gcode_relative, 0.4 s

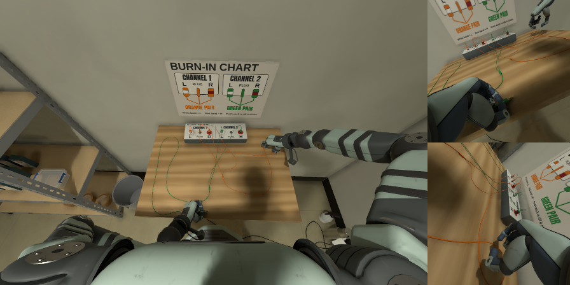R 526 -272 38, 12 -8 -99, 53 85 0, 10, tips 15 23 90, 14 56 92, 6 36 62, -9 34 56. L 250 46 -2, 5 -50 -86, -100 -9 0, 0, tips 15 -30 90, 16 -46 92, 5 -36 62, -8 -34 56. Base. Head 0 57. Camera 123 -1 724, 54 0 -84, 0 -100 0

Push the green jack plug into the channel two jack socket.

T1 G91 G1 X0.0 Y0.0 Z0.0 A0.0 B0.0 C0.0 S10.7
T2 G91 G1 X-0.1 Y0.5 Z5.9 A0.0 B0.0 C0.0 S0.3
T2 M100 (thumb) 0.8 -2.2 -1.9
T2 M100 (index) 1.5 3.0 -2.8
T2 M100 (middle) 0.1 0.0 -4.3
T2 M100 (ring) 0.0 0.0 -3.3
